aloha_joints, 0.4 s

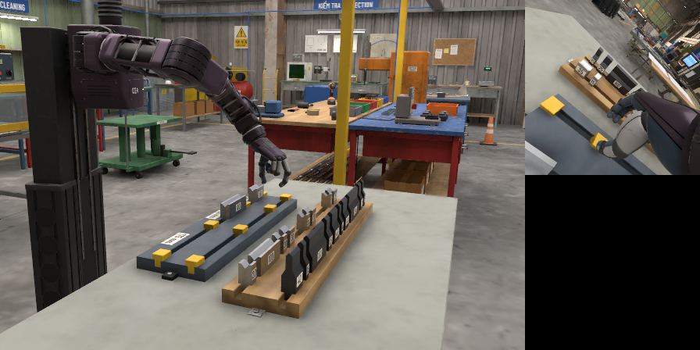R joints 89 32 -118 105 42 -70 109, 522 -108 101, -2 0 -100, 96 -29 -2, 39, tips 13 14 104, 20 65 106, 5 65 106, -8 33 55, -18 32 50. Torso joints 776. Base. Camera 626 -1378 404, -10 97 -22, 99 11 2
[1.546, 0.560, -2.066, 1.836, 0.729, -1.219, 1.897, 0.48, 0.013, 0.014, 0.104, 0.020, 0.065, 0.106, 0.005, 0.065, 0.106, -0.008, 0.033, 0.055, -0.018, 0.032, 0.050, 0.776, 0.000, 0.000, 0.000]

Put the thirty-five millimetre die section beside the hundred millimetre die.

[1.491, 0.280, -2.003, 1.332, 0.890, -1.082, 1.684, 0.48, 0.013, 0.014, 0.104, 0.021, 0.066, 0.105, 0.005, 0.065, 0.106, -0.008, 0.034, 0.054, -0.017, 0.032, 0.049, 0.776, 0.000, 0.000, 0.001]
